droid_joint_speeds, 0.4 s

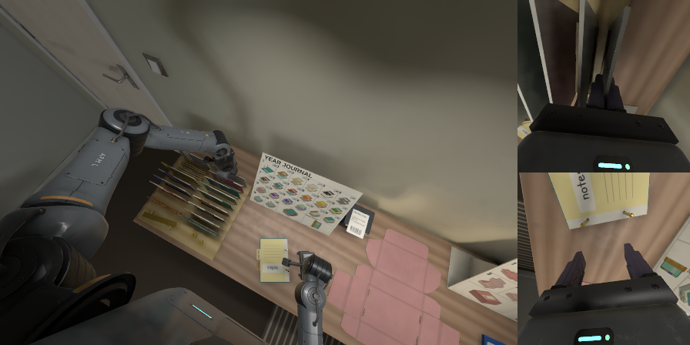R joints -27 4 -19 107 18 -80 62, 245 -156 99, -2 3 -100, 88 48 0, 71. L joints 64 40 -114 75 -46 -10 38, 439 312 96, 0 0 -100, 100 4 0, 8. Torso joints 754. Base. Head 29 68. Camera 210 27 982, 33 18 -93, 48 -88 0

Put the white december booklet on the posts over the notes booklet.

[0.00, 0.00, 0.00, 0.00, 0.00, 0.00, 0.00, 0.25, 0.28, 0.29, 0.13, 0.53, -0.36, -0.10, 0.17, 0.95, 0.000, 0.000, 0.000, 0.000, 0.00, 0.00]
